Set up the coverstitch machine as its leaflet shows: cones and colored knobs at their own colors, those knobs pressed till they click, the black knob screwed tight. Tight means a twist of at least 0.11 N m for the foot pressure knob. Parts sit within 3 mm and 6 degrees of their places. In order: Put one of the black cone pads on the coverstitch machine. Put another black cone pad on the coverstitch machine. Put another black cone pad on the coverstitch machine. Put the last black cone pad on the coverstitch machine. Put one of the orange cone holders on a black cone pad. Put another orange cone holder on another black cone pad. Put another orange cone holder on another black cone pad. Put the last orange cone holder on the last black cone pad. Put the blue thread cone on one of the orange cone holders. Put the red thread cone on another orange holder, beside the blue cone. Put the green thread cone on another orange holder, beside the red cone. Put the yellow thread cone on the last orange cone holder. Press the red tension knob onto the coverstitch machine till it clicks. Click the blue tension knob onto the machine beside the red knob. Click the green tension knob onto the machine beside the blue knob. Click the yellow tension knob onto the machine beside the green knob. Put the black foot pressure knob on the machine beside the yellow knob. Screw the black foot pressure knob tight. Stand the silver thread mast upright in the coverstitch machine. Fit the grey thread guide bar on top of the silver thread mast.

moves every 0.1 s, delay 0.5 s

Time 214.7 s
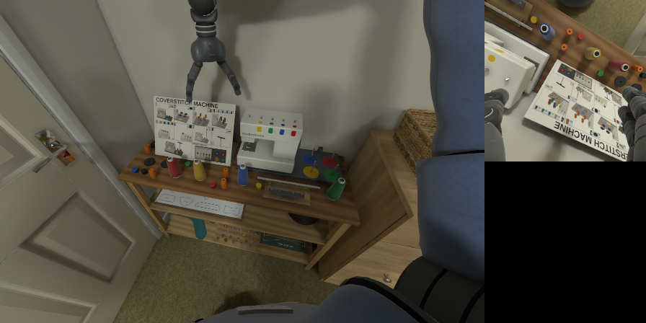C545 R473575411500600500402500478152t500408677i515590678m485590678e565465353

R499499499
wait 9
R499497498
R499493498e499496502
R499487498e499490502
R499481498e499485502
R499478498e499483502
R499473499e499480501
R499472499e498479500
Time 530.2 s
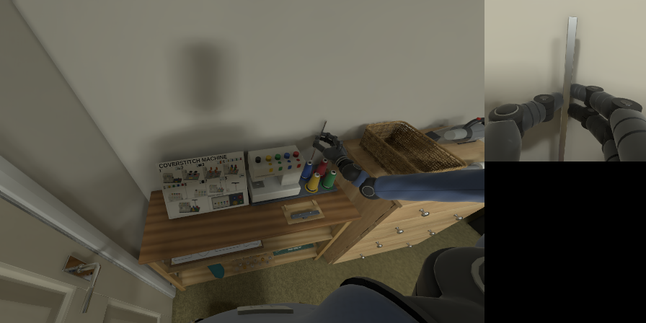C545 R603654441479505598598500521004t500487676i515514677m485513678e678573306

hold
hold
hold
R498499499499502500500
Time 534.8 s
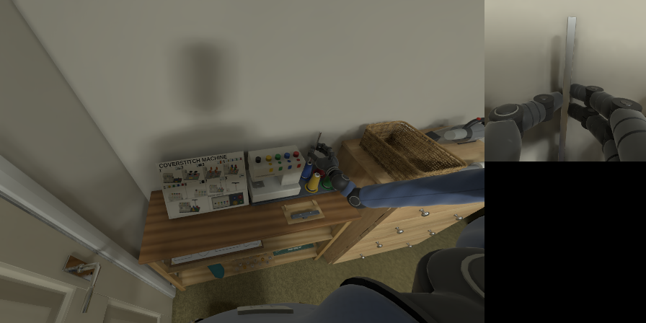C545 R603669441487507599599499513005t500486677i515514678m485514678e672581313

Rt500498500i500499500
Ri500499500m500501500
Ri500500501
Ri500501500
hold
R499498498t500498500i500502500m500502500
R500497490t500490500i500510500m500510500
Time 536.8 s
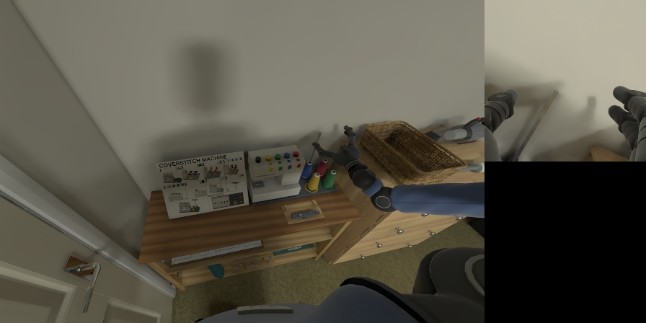C545 R608631421487505599582445513147t500414677i515584678m485583678e688561284

R503478483485494481500e501472473
R502495480483492478500e500476483
R502511478481490478500t500500501e499485495
R500522478479488478500e499497508
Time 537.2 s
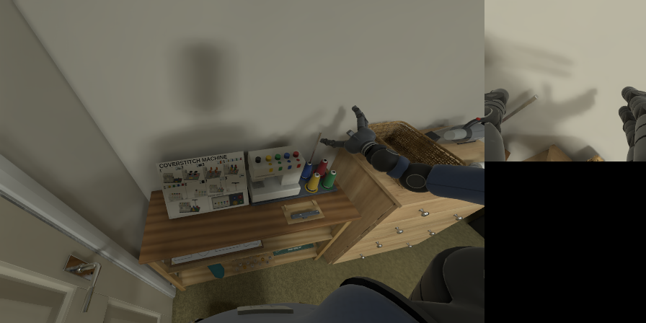C545 R609616417487520597560424524152t500408677i515590678m485591678e692553266

R500529481477486477500
R499535484475483476500
R497542485473479476500
R497546485471475476500
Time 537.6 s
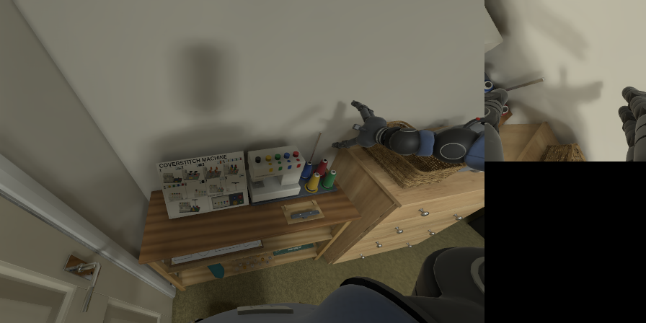C545 R610613408487548587527417549152t500407676i515590678m485591678e693541254

R496552484471471477500
R495555482472468480500
R494558479480466483500
R491559475490464487500
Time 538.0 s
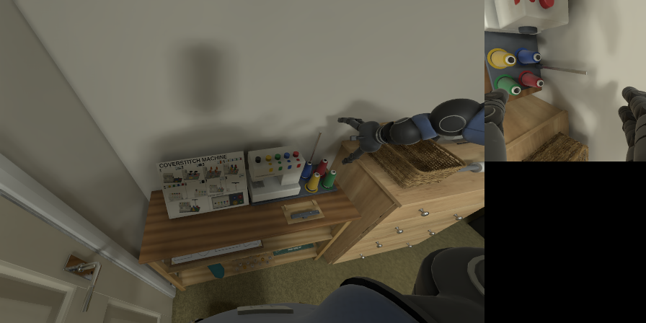C545 R611629400490577563485437576152t500408677i515590678m485591678e692545267

R488559470497465490500
R483556466499466492500
R475548463500467492500
R467540460501469493500
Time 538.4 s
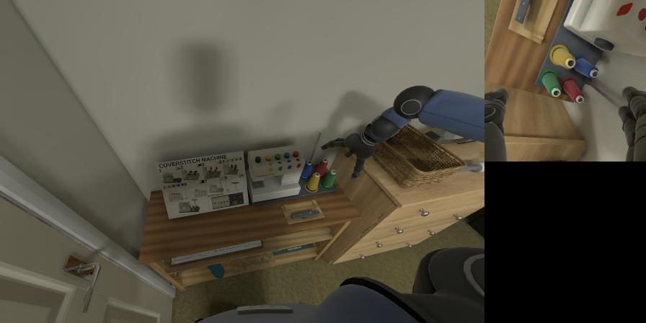C545 R610649392494595530440472576152t500408677i515590678m485591678e687554285

R460528459501472494500
R457517460500475494500e494513515
R461512466500480495500
R467513473500484496500
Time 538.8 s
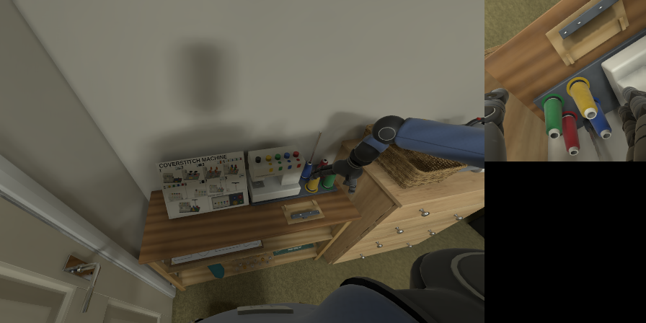C545 R605675380495597522407487536152t500408677i515590678m485591678e685561291

R477517482499489498500
R486517492500492499500
R493511497500496499500
R497503498
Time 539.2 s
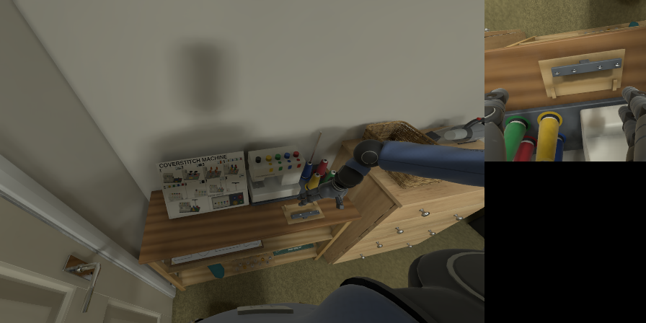C545 R589686363496598521400497496152t500408677i515590678m485591678e683567296

R499499498500500500500
hold
R500499499
R499504501
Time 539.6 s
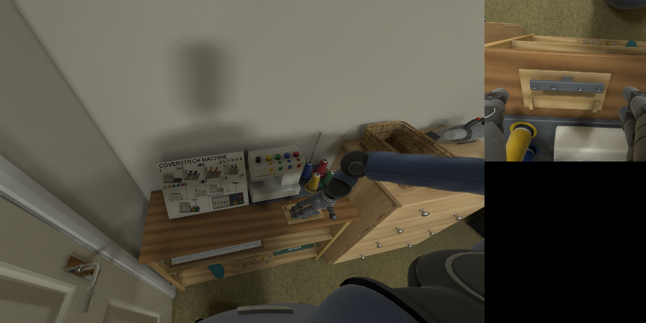C545 R580694357496598521402500480152t500408677i515590678m485591678e679575303

R498511503
R498517504
R498520504500499500500
R498520504
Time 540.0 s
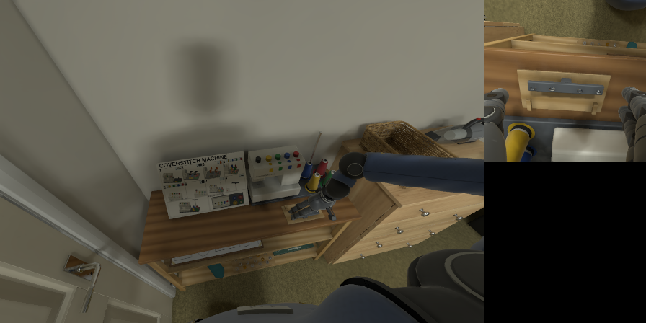C545 R580694357496598521402500480152t500408677i515590678m485591678e679575303

R498518503
R499514502
R498511501
R498506500
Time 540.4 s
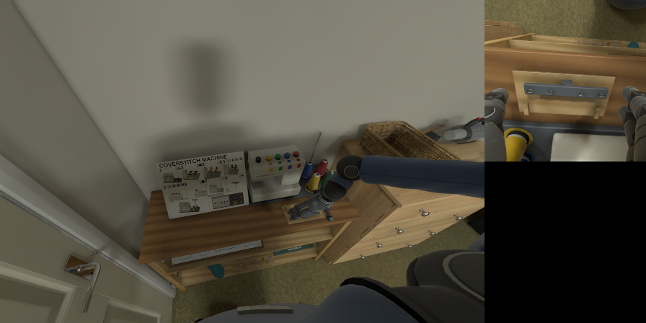C545 R580700359496598520402500480152t500408677i515590678m485591678e678577304

hold
hold
Rt500503500i500497500m500497500
Rt500511500i500489500m500489500
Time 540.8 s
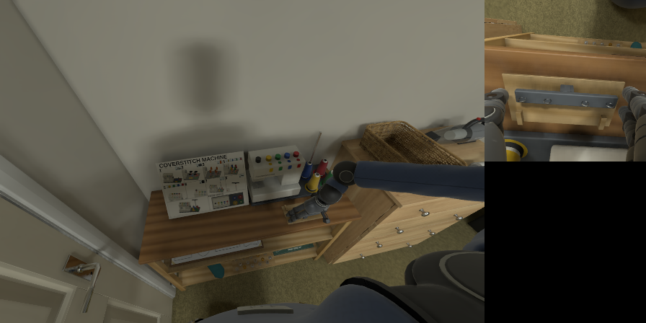C545 R580707360496598520402500479152t500408677i515590678m485591678e677581305

Rt500511500i500488500m500489500
Rt500509499i500491499m500490499
Rt500502502i500501501m500498502
Rt500509505i500497503m500494504
Rt500516506i500491504m500488505
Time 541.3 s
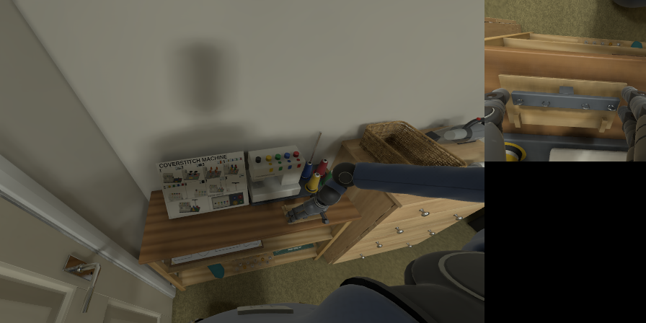C545 R580709360496598520402500479152t500410677i515588678m485588679e676582305

Rt500515504i500489503
Rt500515503i500489502m500484503
R500491498i500492501
R501481496m500483504
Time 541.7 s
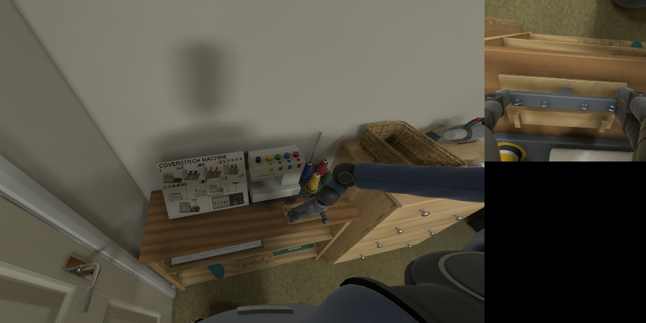C545 R579709360496598520402500479145t500415677i515582678m485584678e676582305

R505470501i500498500m500481504
R510463510
R516457521
R521454529
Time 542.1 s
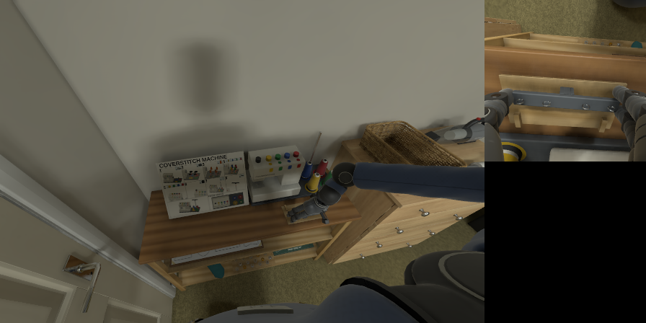C545 R580708360496598520402500479140t500418679i515576680m485585678e676582305

R525452533500500500500
R525452534501500501500
R525452534502501501500
R525452534503501501500m500480505
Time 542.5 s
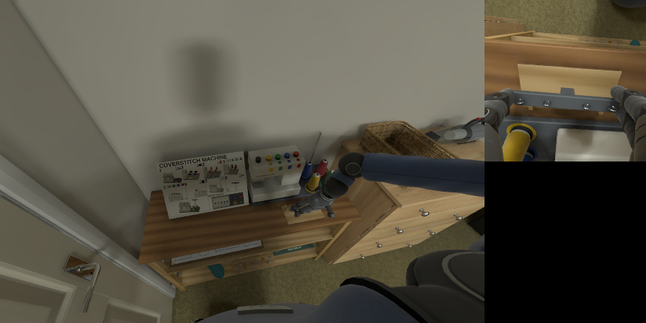C545 R584693364496598521402500479139t500418679i515574680m485585678e680574302

R524452534503500502500
R524453533504500503500
R524453534506500504500
R523453535507500505500
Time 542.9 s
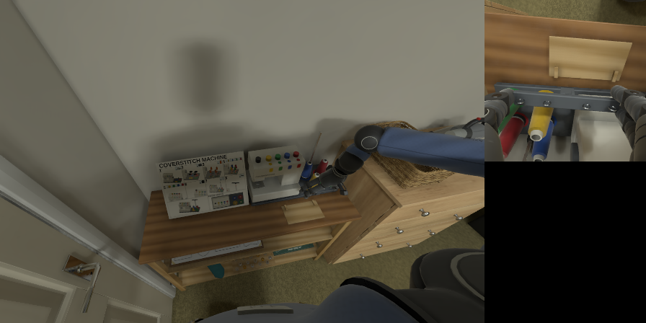C545 R593676377494598521402499479139t500418679i515574680m485585678e682567298

R520455539506501504500
R515459543505501503500
R506465550e490505527
R498471553500500499500i500500501m500479505e481510545
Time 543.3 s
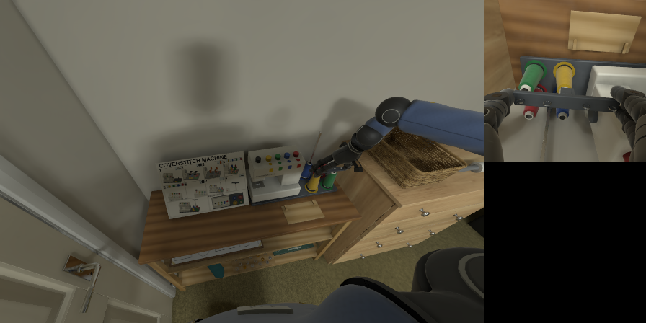C545 R604656392491596526402496479139t500418679i515574680m485585678e685560293

R494480542498500497500e480510544
R493490524497500497500
R495494513498501497500
R495495510498501497500
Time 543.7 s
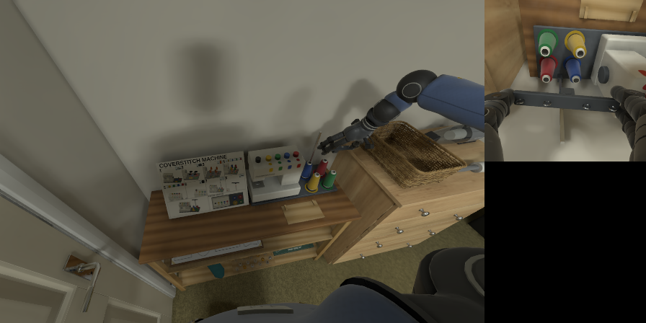C545 R612637413485593533403491479139t500418679i515574680m485585678e684558296

R494495511498500497500
R493496513497500497500e486498524
R493497513497500497500m500478505e487491522
R493496514497500496500e487484521
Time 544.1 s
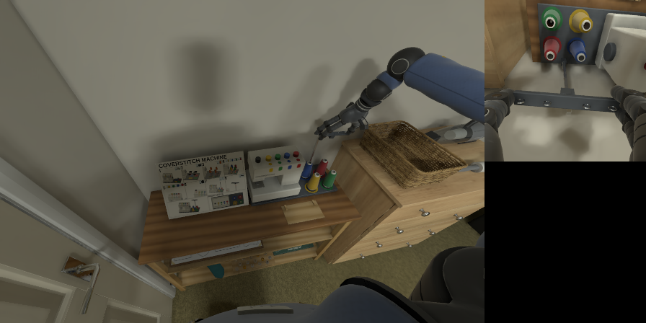C545 R610631426487595530402493479139t500418679i515574681m485585678e677561310

R492496516497500496500e484481525
R491496518497500496500e481481528
R490496518497500497500
R490497518498500498500
